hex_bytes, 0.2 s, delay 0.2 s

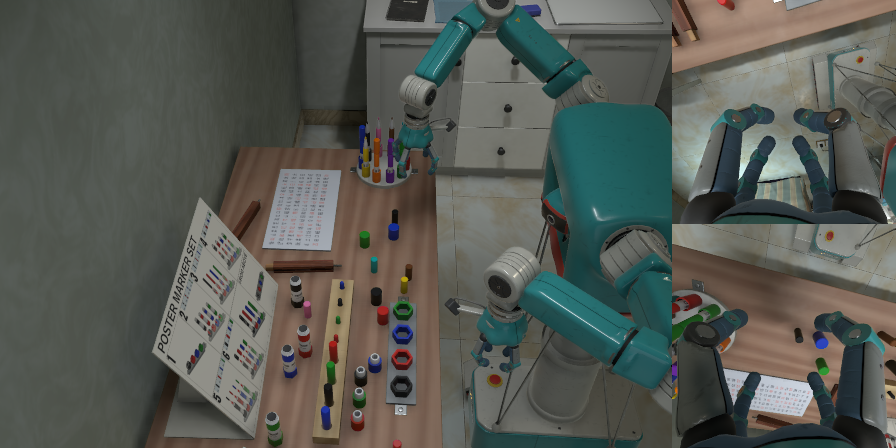R 160 1089 1388, 0 100 1, -60 1 -80, 87, tips 0 -54 123, 47 0 123, 0 47 123, -47 0 123. L 250 1021 738, 0 100 -1, -44 1 90, 31, tips 0 22 123, 22 0 123, 0 -22 123, -22 0 123. Base. Camera 1259, -3 68 73, 100 4 0

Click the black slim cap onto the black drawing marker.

7DB8C792F81A80D8C58C680084B8017A98008018007A9801857800801800800800800800800C09800800800800800800800800800800800800800800800
